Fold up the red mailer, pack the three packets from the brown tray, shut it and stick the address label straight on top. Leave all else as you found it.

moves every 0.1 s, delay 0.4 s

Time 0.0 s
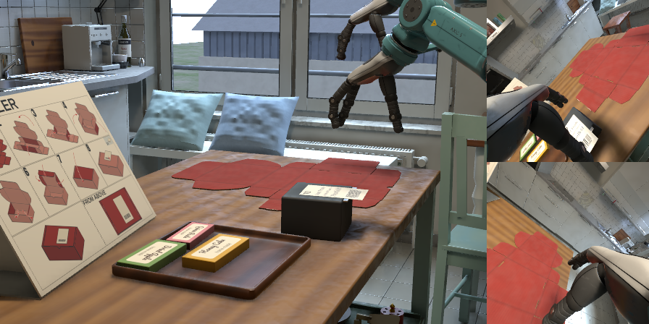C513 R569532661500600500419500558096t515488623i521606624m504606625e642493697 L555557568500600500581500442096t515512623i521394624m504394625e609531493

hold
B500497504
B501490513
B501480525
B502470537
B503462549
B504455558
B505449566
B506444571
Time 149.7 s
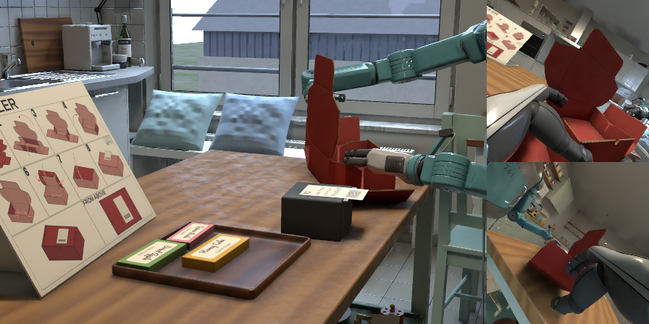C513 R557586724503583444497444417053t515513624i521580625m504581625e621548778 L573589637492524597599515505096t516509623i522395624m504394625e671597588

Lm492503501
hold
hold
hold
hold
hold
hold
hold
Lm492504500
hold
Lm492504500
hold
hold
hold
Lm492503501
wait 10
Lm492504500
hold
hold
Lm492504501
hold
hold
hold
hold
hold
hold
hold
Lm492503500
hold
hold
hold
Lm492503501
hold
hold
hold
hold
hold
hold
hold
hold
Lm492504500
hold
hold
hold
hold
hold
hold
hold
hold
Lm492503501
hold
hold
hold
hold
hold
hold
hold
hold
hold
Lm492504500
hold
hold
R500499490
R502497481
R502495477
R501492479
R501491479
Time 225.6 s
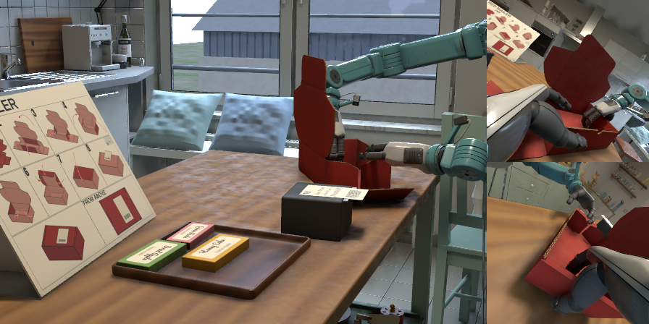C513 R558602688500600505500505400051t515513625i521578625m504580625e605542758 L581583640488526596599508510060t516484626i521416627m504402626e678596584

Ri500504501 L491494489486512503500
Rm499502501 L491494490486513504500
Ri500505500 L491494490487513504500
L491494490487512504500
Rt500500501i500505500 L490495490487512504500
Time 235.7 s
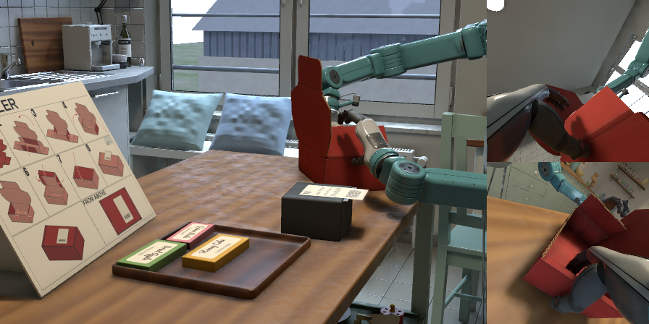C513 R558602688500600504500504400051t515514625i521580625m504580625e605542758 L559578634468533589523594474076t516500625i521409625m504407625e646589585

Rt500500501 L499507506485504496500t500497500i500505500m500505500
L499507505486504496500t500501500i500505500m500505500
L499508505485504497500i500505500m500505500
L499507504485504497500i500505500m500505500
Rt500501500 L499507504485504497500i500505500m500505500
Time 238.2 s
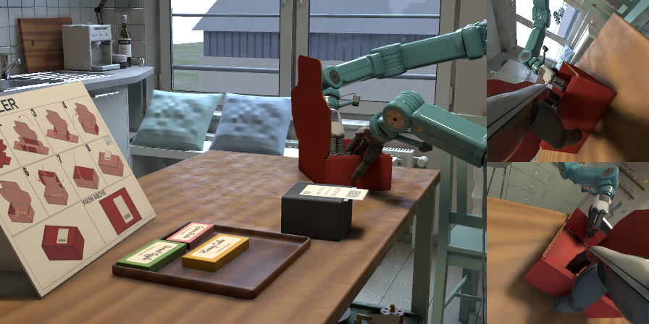C513 R558602688500600504500504400051t515514624i521580625m504580625e605542758 L561596637455588517508523403022t516474623i520437625m504437624e639576565

Rt501500501i500499500
L499508497i500508498
Rm499500500 L499512497
Rm499500500 L499514497
Rm500500501 L499512497
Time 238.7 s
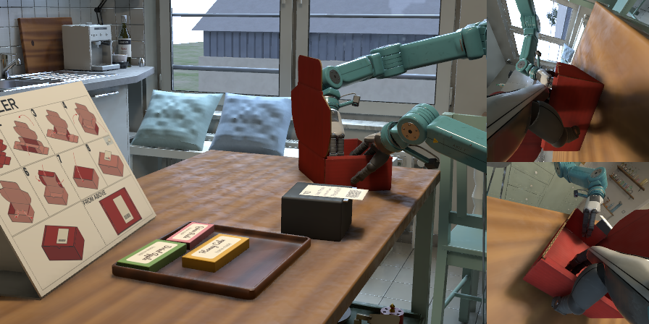C513 R558602688500600504500504400051t514514624i521580625m504580625e605542758 L562598636441579517504523403016t516470623i520439625m504439624e645578564

Rm500500501 L499513497t500496500i500511498m500505500
Ri500498500 L499514497
L499514497t500495499i500510497
Lt501494499i500510497m500504499
Lm500504500
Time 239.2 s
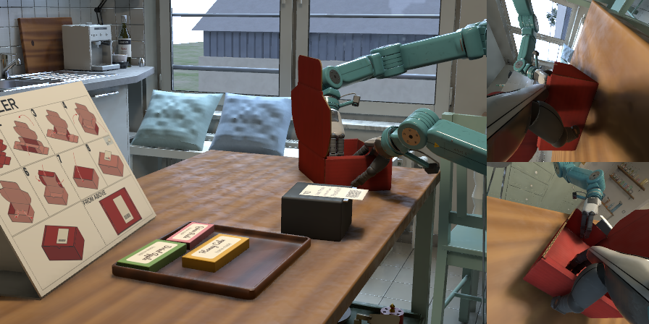C513 R558602688500600504500504400051t515514625i521580625m504580625e605542758 L562600636442579517504523403015t516470623i521441625m504440624e645579564

Rm501500500 Lt501494499m500503500
Lt501493499i499508498m500503500
Lm500503499
Ri501497501 Lt501495499i499506498
Lt501498500i500502499m500501500
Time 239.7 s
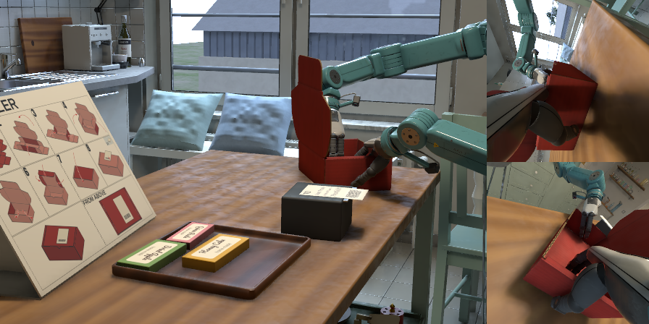C513 R558602688500600504500504400051t515514625i521580625m504580625e605542758 L562601636443580516505523403006t515468623i521448625m504446624e645579564

Rm500499501 L498513497t500500499i500500499m500499500
L498514497m500500499
Rm499500500 Lt500499500m500500499
Ri500497500 L498515497i500501500m500501500
L498515497
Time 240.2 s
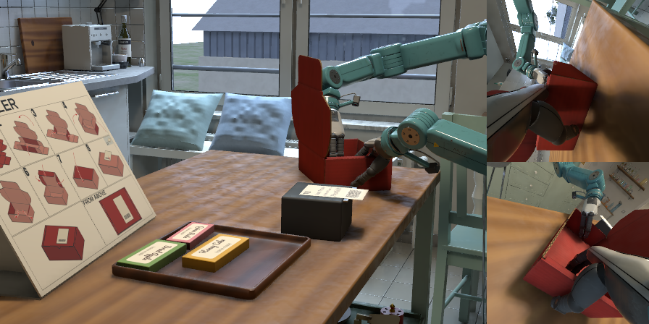C513 R558602688500600504500504400051t515514625i521580626m505580625e605542758 L562601636443581516505523403007t514468623i521447625m504446625e645579564

L498516497
L498516497t501498499i500502499
L498516497
Lt501497499
hold
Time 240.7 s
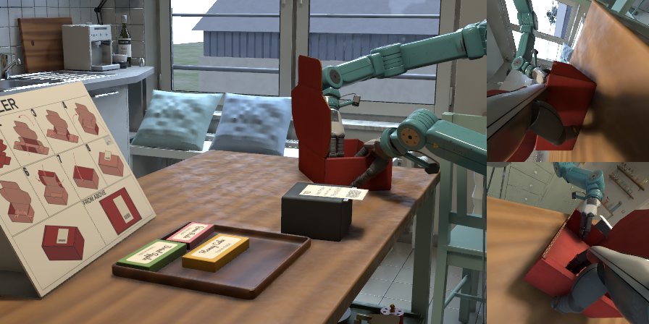C513 R558602688500600504500504400051t515514625i521580626m504580625e605542758 L562601636443581516505523403008t514469624i521447625m504446625e645579564

Rt500500499 Lt502496499
Ri501497499 Li500502499
Rm501500499
Rm501500500
Lt502496499m501501499
Lt502495499
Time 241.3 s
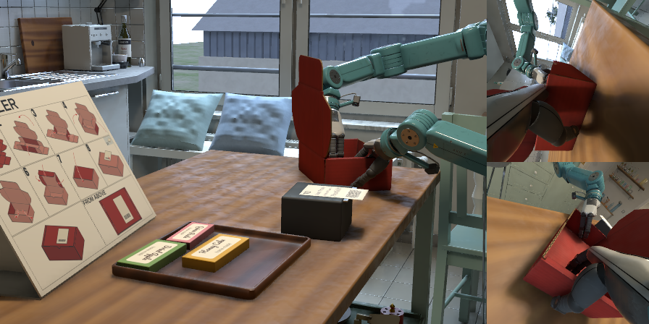C513 R558602688500600504500504400051t515514624i521580626m504580625e605542758 L562601636443581516505523403007t514469623i521447625m504446625e645579565

Rt500500501i500496501 L498517497i500503499
Li500503500
L498518497
L498519497
Ri501496500 L498520497t502494499
L498521497m499501500
hold
Ri501495500m499500500 Li499503498
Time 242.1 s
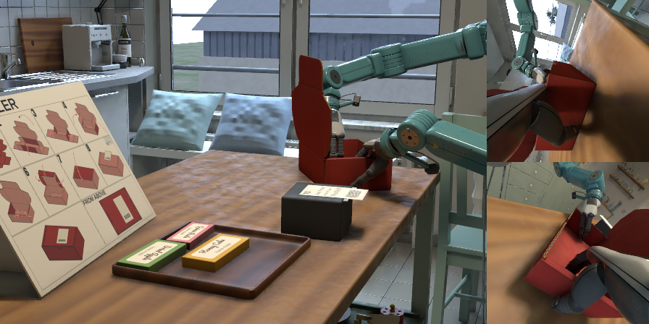C513 R558602688500600504500504400052t515513625i521580625m505580625e605542758 L562601636443581516505523403007t514469623i522448625m505446624e645579565

hold
hold
Lt503494499
Lt503493499
hold
Lt503493498i500503499
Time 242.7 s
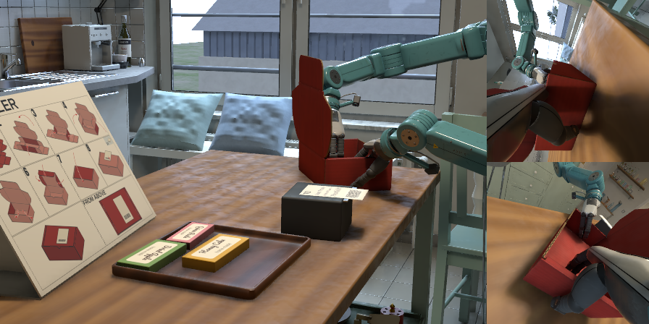C513 R558602688500600504500504400051t515513625i521580625m504580625e605542758 L562602636444581516506523403006t514468623i521448625m504446625e645579565

Lt502496500i500501500m500500501
L498522497t502495499i500502499m500501500
L498523497t502491498i499504498m500502499
L498524497
hold
Rt501501499 L498524497
Ri501494500m501501500
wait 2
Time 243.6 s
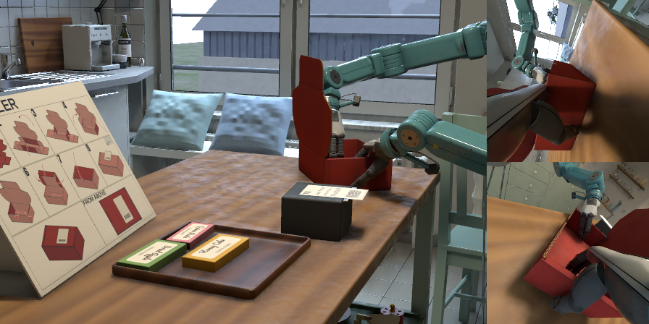C513 R558602688500600504500504400051t515513625i521580625m504580625e605542758 L562602636444581516506523403006t514468624i521448624m504446625e645579565

hold
Rt500500501m499500500 L498520497t501496499i500502499m500501499
L498516497t500501500i500501500m500501500
L498512497i500499500m500499500
Rt499501500m500499500 L498507497t500502500i500498500m500498500
L498503498t500502500i500498500m500497500
L498500498t500503500i500497500m500497500
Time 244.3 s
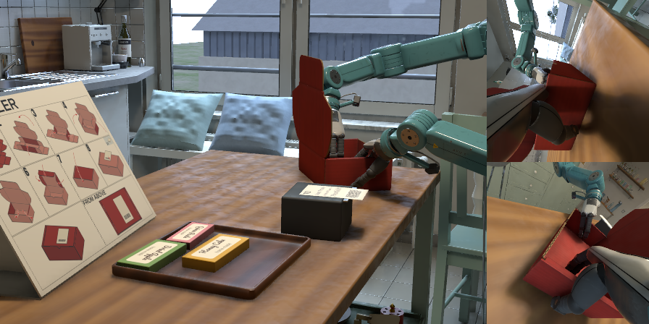C513 R558602687500600504500504400051t516514624i521580625m504580625e605542758 L562602636444582515506522403007t513468624i521447625m504446625e645579565

L498496498t501507500i500488500m500489500
L498494498t501505500
L499492500t501502500
L499493501t501499500
Ri500495500 L499496501
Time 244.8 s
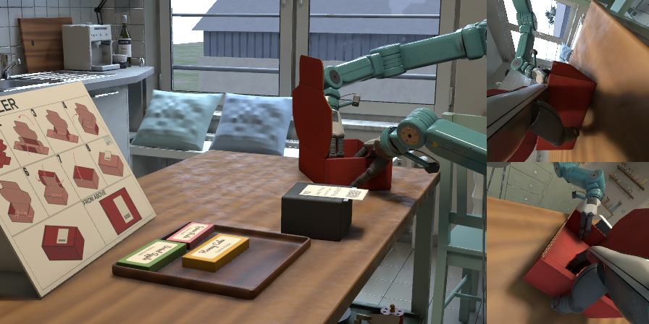C513 R558602687500600504500504400051t515514624i522579625m504580625e605542758 L562601635443581515505521402017t513473624i521441625m504440625e645578564

L499499500
hold
Ri499496500
Lm501499500
hold
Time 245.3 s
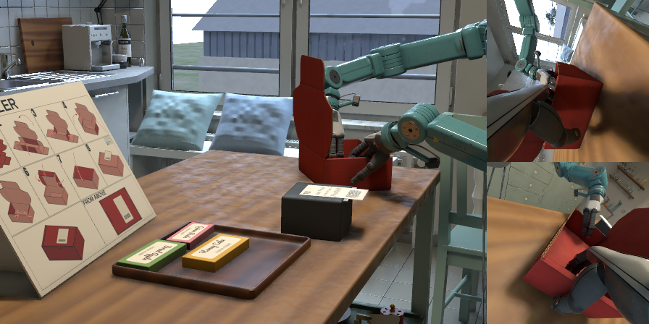C513 R558602687500600504500504400051t515514624i522579625m504579625e605542758 L562597635442580516504522403027t515474624i521433625m504433625e644578563

Rm500501500
L499502501
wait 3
L499506500495500499500t501497500i500503500m500503500
Rm500500501 L499512501491500498500t501492498i500505499m500503499
Rt501501501 L499513501493500499500t500500501i500500501m500501500
Ri500497501 L500511501t500497500i500501500m500501500
Rt501501500 L500511500t501484496i500510497m500506499
L500513500499500499500t500499500i500502500m499500500
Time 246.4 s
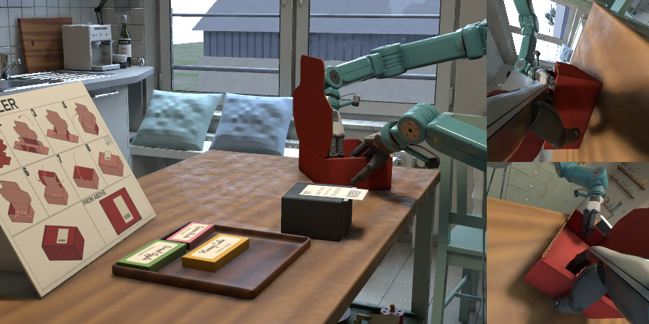C513 R558602687500600504500504400051t515514624i521579625m504580625e605542758 L562599635442581512504518402024t515473624i521435625m504434625e643577564

Ri500497500 L499515499t501491497i500506498m500503499
L499517500t500506502i500494502m500498501
L499518499t500506502
Rm501500500 L499520499t500507502
Ri501497500 L499522498t500503500
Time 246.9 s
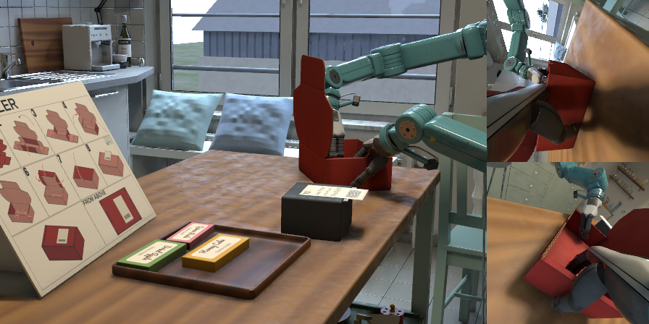C513 R558602687500600504500504400051t515514625i521579626m504580626e605542758 L562601636444582510505515401013t515467623i521440624m504437624e642577565

Ri501497499 L499523498t500499500
hold
hold
Rt500501500
Rm499500500
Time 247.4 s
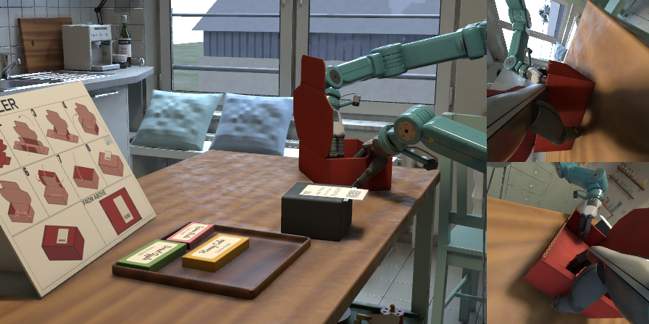C513 R558602687500600504500504400051t515514625i521580626m505580626e605542758 L562602636445583511505516401022t515473625i521436626m504436625e642578565

Ri500498500
hold
R500509503t500499499i500500501m500502500 Lt500502500i500498500m500498500
R499503506t500498499 L499514497t500508500i500492500m500492500
R499495510i500501501 L499504497t500513500i500487500m500487500
R500484510i501499500e500486508 L500488498t500515500i500486500m500485500
R501471507t500499501 L502471500i500490500
R503463504i500501500 L503457501
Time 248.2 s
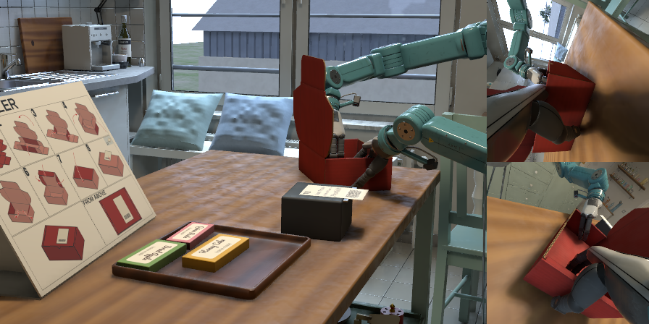C513 R558602688500600505500505400052t515514624i521580625m504581625e605542759 L562602636446584511505516401023t515472625i521434626m504434625e642577565

R505460505 L505455500
R507460510500502500500 L507459495501496498500e490489496
R510464517500503501500 L509466490502492494500e493491496
R515475530500506502500 L510477486502488490500
R518485541500509502500 L510488483503486488500
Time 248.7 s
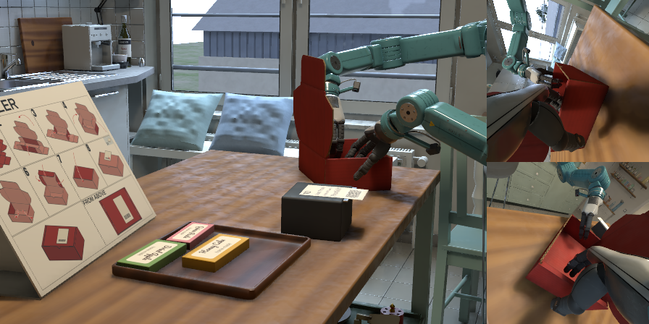C513 R559589692500600507500507400055t515511624i521581626m504582625e606534763 L563589636444582509504513401055t515488625i521418626m504418625e638573563

R520491546500510503500e537492542 L511494481503485488500
R521492546500510503500e541491539 L511495480503485487500
R521492546499510503500 L510495481503485487500
R520491547499510503500 L510495481503485487500
R520492547500510502500 L511496481503485488500
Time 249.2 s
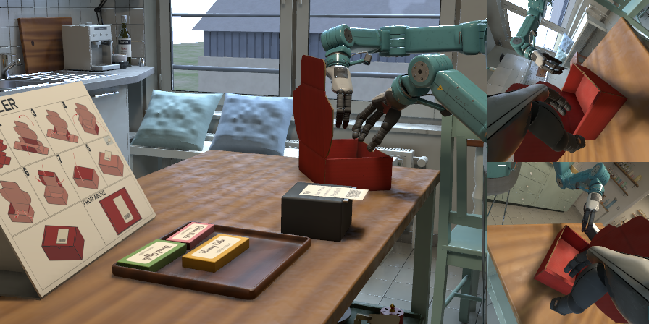C513 R566575706497600507489506401055t515512625i521581626m504582625e618528781 L568576629455589502525515404055t515488625i521418626m504418625e637569559

R520492547500510502500 L510495480503485488500
R521492546500510503500 L510495479503485487500
R521491546500510503500 L511495480502486487500
R520491547500510503500 L511495480502486487500
R520492547500510503500 L509496481503486488500
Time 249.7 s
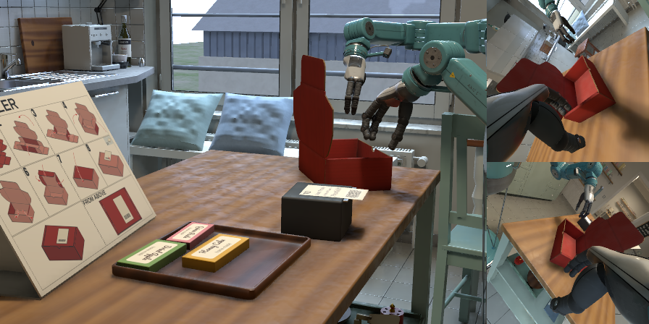C513 R577570731492599507471504404055t515512625i521581626m504582625e644525796 L575573618477597498553511416055t515488625i521418626m504418625e640566555

R520492546500510503500e548496503 L505498488502491493500
R519492543500509503500e545499500
R512495528500506501500 L500500500
L500500500
hold
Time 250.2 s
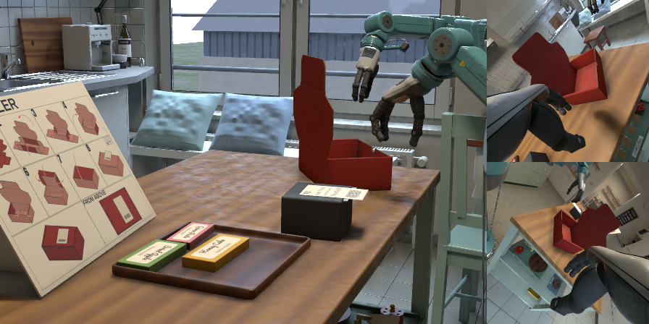C513 R589565755487599509453501412055t515512625i521581626m504582625e672521801 L581571608499600500574501432055t515488625i521418626m504418625e642563551

R500501499500500500500
hold
R500500500
hold
hold
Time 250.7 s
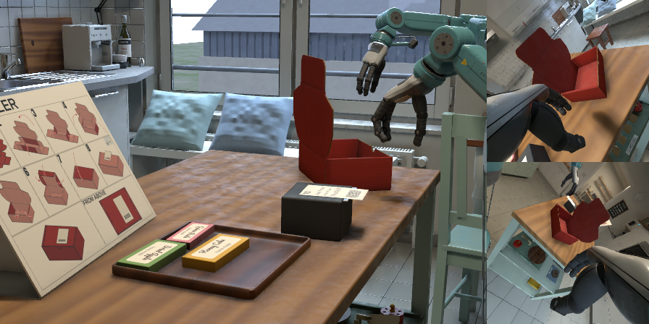C513 R593563765486599509447500415055t515512625i521581626m504582625e678521800 L581571607500600500574500433055t515488625i521418626m504418625e641563550

hold
R500499500 L501499500
hold
L500500499
hold
hold
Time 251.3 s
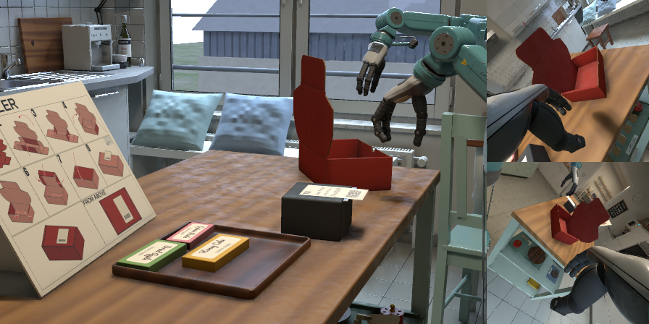C513 R593563765486599509447500415055t515512625i521581626m504582625e678521800 L581571607500600500574500433055t515488625i521418626m504418625e641563550

B500502498
B502510492
L500500500 B504520484
B507530475
B509540467
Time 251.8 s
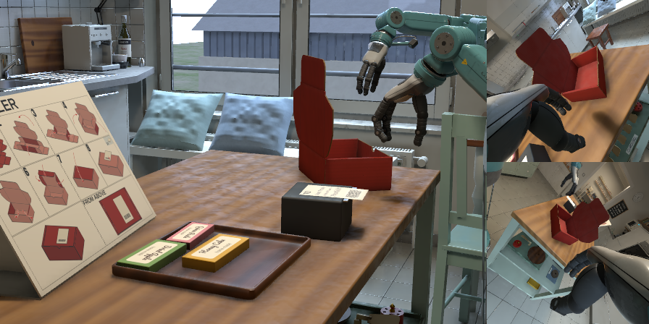C513 R593563765486599509447500415055t515512625i521581626m504582625e679521800 L581570607500600500574500433055t515488625i521418626m504418625e641562550

B511548459
B513554454
B514559450
B515563447
B516565445
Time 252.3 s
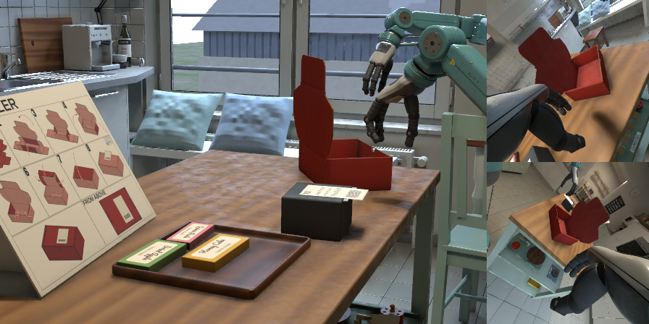C513 R599563758486599510440500420055t515512625i521581626m504582625e689521783 L573570602500600500568500427055t515488625i521418626m504418625e626562538

B516564445
B515562447
B514559449
B513555453
B512549459
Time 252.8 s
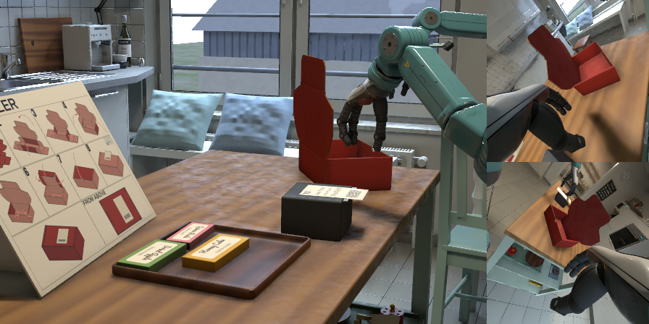C513 R611563740489599513425500434055t515512625i521581626m504582625e704521747 L555570593500600500552500415055t515488625i521418626m504418625e593562520

B509541466
B507531473
B505521481
B502511490
hold
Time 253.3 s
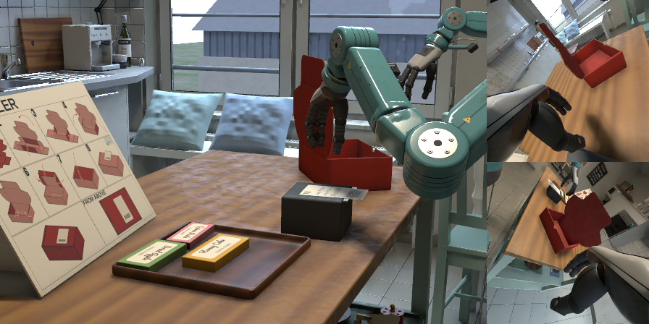C513 R618563723491599515415500448055t515512625i521581626m504582625e711521715 L537571588500600500536500407055t515488625i521418626m504418625e564562509

hold
hold
hold
hold
hold
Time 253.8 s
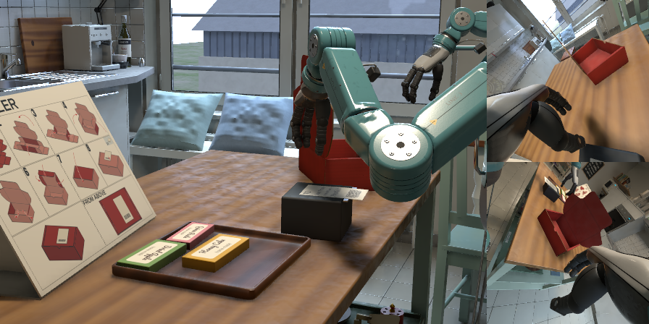C513 R620563719492599515412500452055t515512625i521581626m504582625e712521708 L533570587500600500532500405055t515488625i521418626m504418625e557562508

hold
Lt500502500i500497500
Lt500513500i500485498m500492500
Lt499529496i500469492m500480497
Lt500539487i500461484m500462489
Lt500533483m500464486
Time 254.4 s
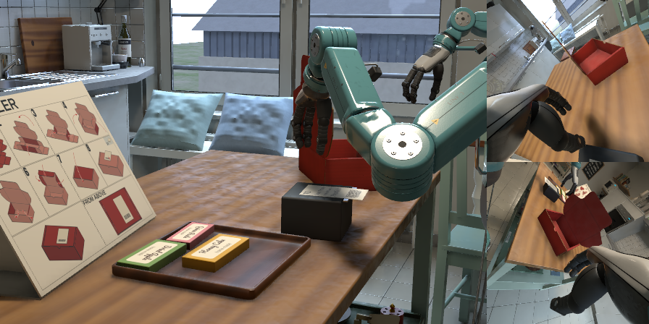C513 R620563719492599515412500452055t515512625i521581626m504582625e712521708 L533570587500600500532500405055t515488625i521418626m504418625e557562508

Lt499520486i500483489m500477489
Lt501508492m500488492
Lt501503496
hold
L493501490500496500500t500494506i500505505m500507506
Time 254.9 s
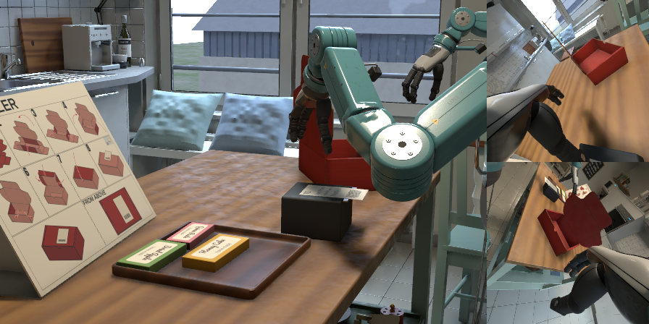C513 R620563719492599515412500452055t515512625i521581626m504582625e712521708 L533570587500600500532500405096t515531612i521376611m504378614e557562508

L481502473500488500500t500488510i500511509m500512510
L472503460500483500500i500512510m500512510
L469504456500481500500t500491506i500513509m500512509
L469504456500481500500i500513508m500513507
L469503456500481500500t500496502i500513507m500514505
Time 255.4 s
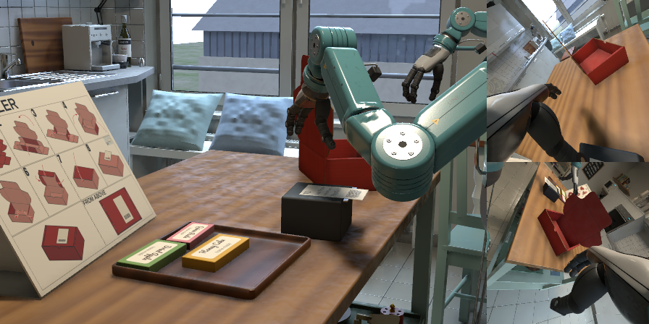C513 R620563719492599515412500452055t515512625i521581626m504582625e712521708 L530571585500600500536500407096t515533610i521373610m504374612e559562504

L470503456500481500500t500496502i500513505m500513503
L470504456500481500500t500495503i500512503m500511501e512495486
L469504456499481500500t500492504i500507501m500505500
L469504456499481500500t500491504i500504500m500504500
L469507457499483501500t500488503i500503499m500504500
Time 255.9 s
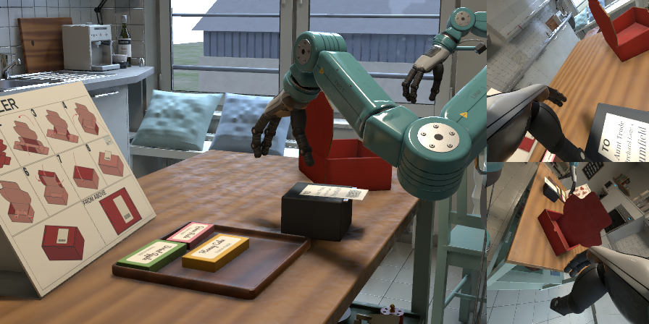C513 R620563719492599515412500452055t515512625i521581626m504582625e712521708 L514572562500600501565500424096t515520619i521394624m504395625e567556490

L470513458500485501500t500489502m500503500
L472521460500489501500i500501500
L475530464499494500500t500495500
L482528474499498500500t500497501i500503501m500502500
L492515488t500499500i500501500m500501500
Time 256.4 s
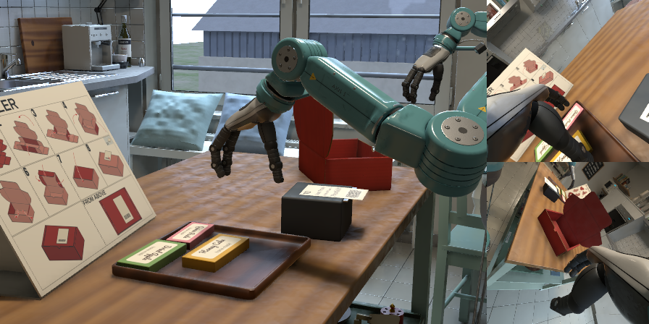C513 R620563719492599515412500452055t515512625i521581626m504582625e712521708 L497576539500600500586500449086t515507624i521406625m504405625e571555486

Lt500497500i500502500m500501500
L500500501t500490500i500505500m500503500
Lt500501500i500498500m500499500
hold
Lt500505499
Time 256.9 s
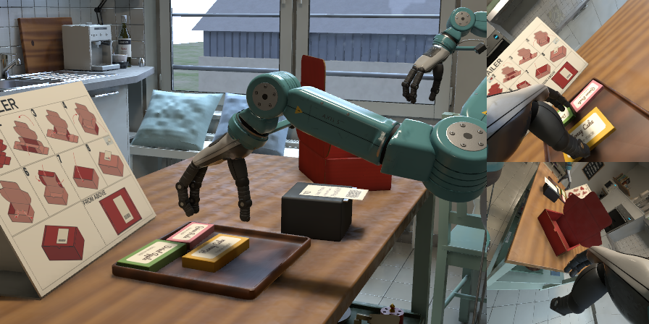C513 R620563719492599515412500452055t515512625i521581626m504582625e712521708 L488586526500600500590500457078t515500625i521408626m504407625e572556486

hold
L501499501
hold
hold
hold
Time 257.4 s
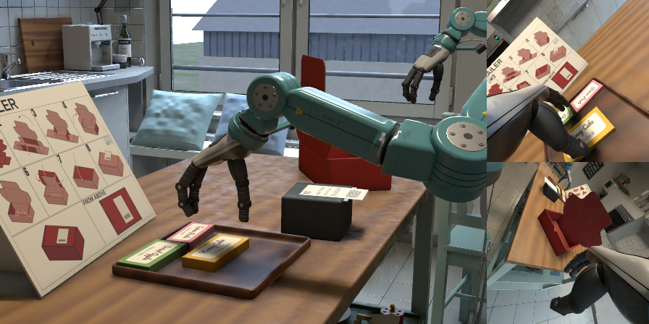C513 R620563719492599515412500452055t515512625i521581626m504582625e712521708 L488586526500600500590500456078t515500625i521406626m504406625e572557486

L500514495
L500528491
L500530492
L500524495
L501520498
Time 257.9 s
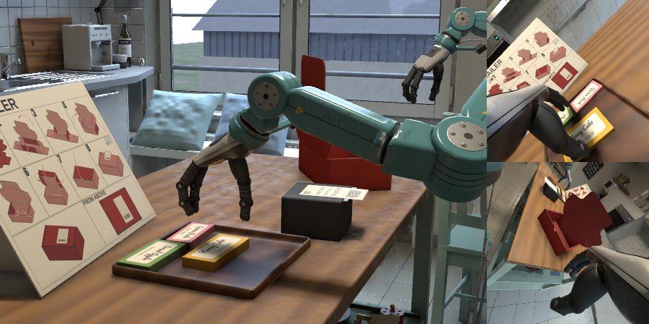C513 R620563719492599515412500452055t515512625i521581626m504582625e712521708 L488588526500600500590500456079t515500624i521406626m504406625e573557486

L500517499
L500510500
hold
hold
hold
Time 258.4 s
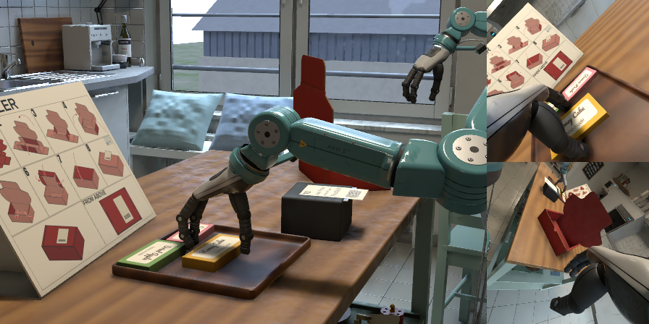C513 R620563719492599515412500452055t515512625i521581626m504582625e712521708 L488600523500600500590500456079t515500624i521406626m504406625e576562487

Lt500494500i500503500m500505500
hold
Lt500494500i500503500m500505500
Lt500494500i500503500m500505500
Lt500495500i500503500m500505500
Lt499495500i500503500m500505500
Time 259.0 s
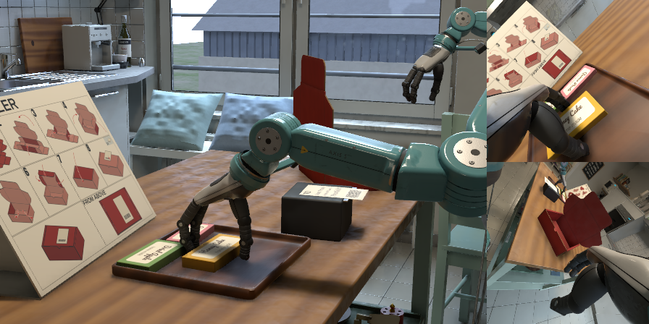C513 R620563719492599515412500452055t515512625i521581626m504582625e712521708 L488601523500600500590500456071t516496624i521408626m504411625e576562487

Lt499495500i500503500m500505500
Li500504500m500499500
Lt500501500m500499500
Li500504500
Li500504500
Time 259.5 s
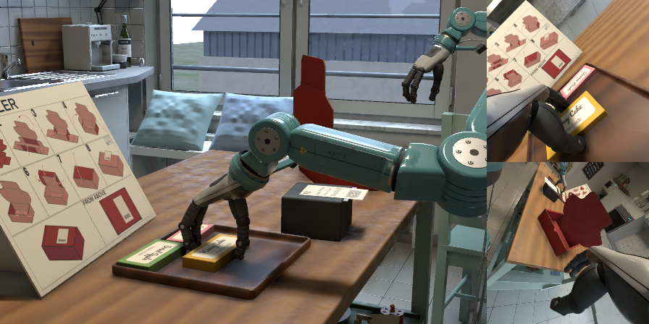C513 R620563719492599515412500452055t515512625i521581626m504582625e712521708 L488601523500600500590500456059t515489624i521413626m504418625e576562487

Li500504500
Lt500499500i501500500
Lt501492500i500503500m500503500
Lt501485499i500508499m500505499
Lt501481498i500512499m500506499
Lm500506499
Lt501481497i500513498m500507499
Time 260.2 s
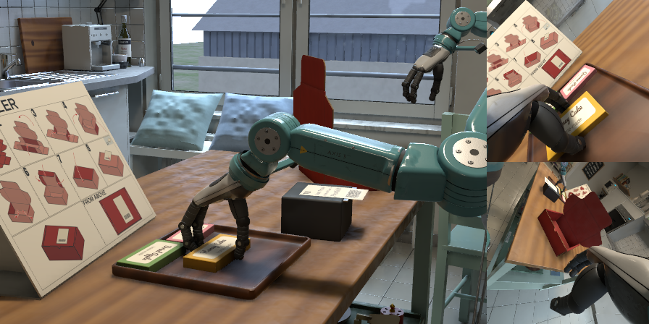C513 R620563719492599515412500452055t515512625i521581626m504582625e712521708 L488601523500600500590500456056t515488624i521418626m504417625e576562487

hold
Lm500507499
hold
L500494500
L500482500
L500467500
L500456501
L505452506500501500500
L515455515500504500500
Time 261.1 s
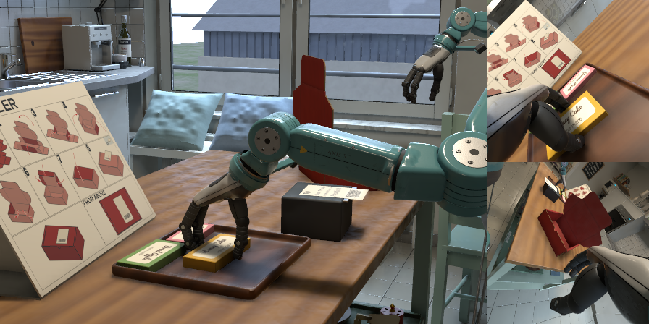C513 R620563719492599515412500452055t515512625i521581626m504582625e712521708 L488600523500600500590500456053t515486624i521419625m504418625e575561486

L526466525500507500500
L534481533500508500500
L539493537500509499500
L541498539501510499500
L541499539501510499500e504510502
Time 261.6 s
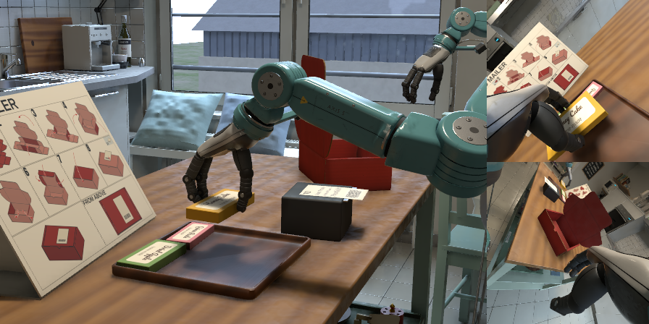C513 R620563719492599515412500452055t515512625i521581626m504582625e712521708 L492578527499600500588500453053t515486624i521419625m504418625e573553483

L540499539500510500500
L540499540500510499500
L540499540501510499500
L541499539501510499500
L540499539500510498500
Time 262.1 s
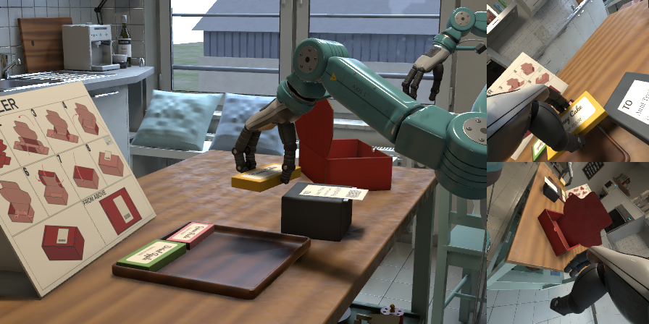C513 R620563719492599515412500452055t515512625i521581626m504582625e712521708 L513574546500600500579500439053t515486624i522419625m504418625e576556482

L539499540500510495500e480511523
L539499540499510492500e475515534
L539499540498510489500
L538498541496511488500e468506545
L538498541495511490500e467495544
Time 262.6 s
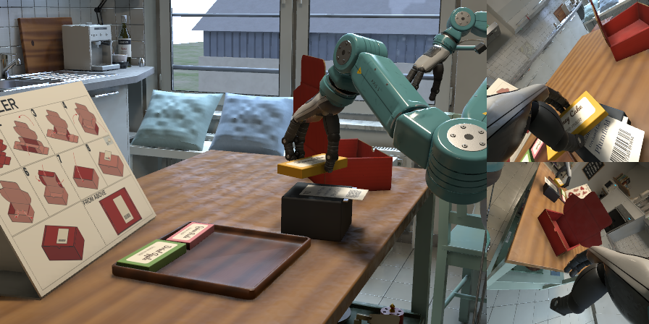C513 R620563719492599515412500452055t515512625i521581626m504582625e712521708 L535574567501600499567498426053t515486624i522419625m504418625e570559489

L539498540494510492500e467487544
L539499540495510496500e470483546
L538499542497510500500e473480548
L534499545500510504500e480484551
L527500548504510507500e490495552
